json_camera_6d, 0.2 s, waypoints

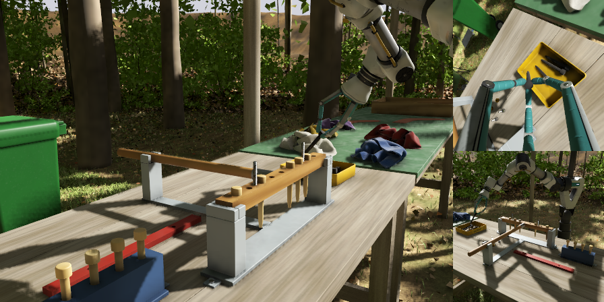R 301 -57 1250, -46 71 54, 74 64 -21, 14, tips 0 -12 199, 12 7 199, -12 7 199. Base. Camera 369, -1 -98 -21
{"arm": {"position": [0.301, -0.057, 1.250], "rotation": [0.493, -0.300, 0.817, 0.739, 0.641, -0.210], "gripper": 0.014, "thumb": [0.000, -0.012, 0.199], "index": [0.012, 0.007, 0.199], "middle": [-0.012, 0.007, 0.199]}, "base": [0.000, 0.000, 0.000]}

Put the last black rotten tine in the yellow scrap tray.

{"arm": {"position": [0.302, -0.053, 1.255], "rotation": [0.514, -0.295, 0.806, 0.721, 0.657, -0.219], "gripper": 0.000, "thumb": [0.000, 0.002, 0.194], "index": [-0.008, -0.004, 0.191], "middle": [0.007, -0.003, 0.191]}, "base": [0.000, 0.000, 0.000]}
